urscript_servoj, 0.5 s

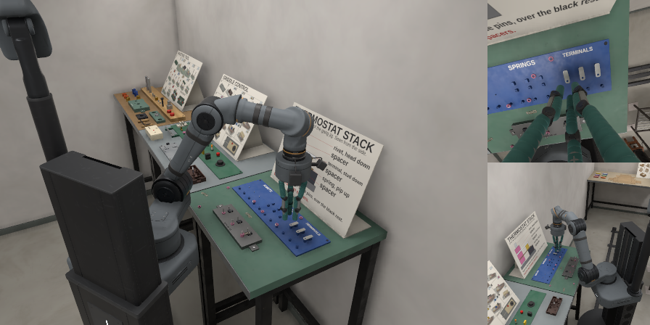R joints -19 93 23 77 -30 97 79, 311 -311 64, -1 0 -100, -5 -100 0, 19. Torso joints 585. Base. Camera -506 -617 713, 76 43 -48, 49 -87 -1
servoj([-0.3384, 1.6308, 0.3948, 1.3413, -0.5177, 1.6913, 1.3850])
rq_move(218)
set_torso([0.585])
set_base([0.000, 0.000, 0.0000])

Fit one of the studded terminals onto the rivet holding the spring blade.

servoj([-0.3593, 1.6499, 0.4045, 1.3599, -0.4953, 1.6461, 1.4054])
rq_move(212)
set_base([0.000, 0.000, 0.0003])
